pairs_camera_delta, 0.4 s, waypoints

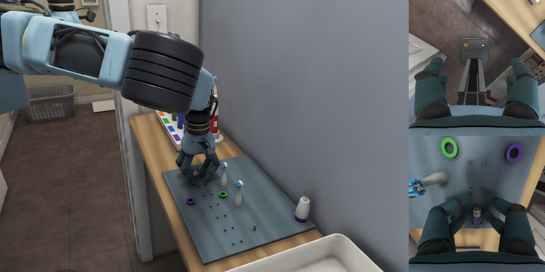R -17 104 789, -1 89 46, -93 16 -33, 22, tips 19 -19 131, 19 19 131, -19 19 131, -19 -19 131. L -352 -194 791, -2 88 48, 83 28 -48, 112, tips 19 66 131, 19 -66 131, -19 -66 131, -19 66 131. Base. Camera 494, 2 -88 -48

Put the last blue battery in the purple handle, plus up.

R: position x=+0 y=+1 z=+1 grip=-16 thumb thumb_x=+0 thumb_y=+9 thumb_z=+0 index index_x=+0 index_y=-9 index_z=+0 middle middle_x=+0 middle_y=-9 middle_z=+0 ring ring_x=+0 ring_y=+9 ring_z=+0 | L: position x=+0 y=+0 z=+0 rotation rx=+0.0 ry=+0.0 rz=-0.1 | base forward=+0 left=+0 turn_left=+0.0
